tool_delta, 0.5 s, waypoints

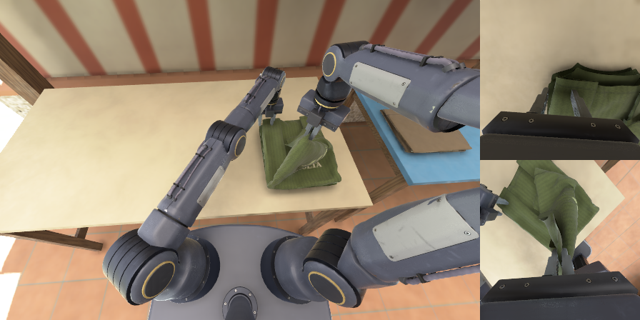R 208 446 359, 0 100 0, 75 0 -66, 6. L 115 650 591, 0 100 1, 100 0 6, 44. Base. Camera 732, 0 86 52, 100 0 0

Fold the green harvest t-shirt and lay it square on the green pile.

R500500500500500500501 L500500505 B500500500
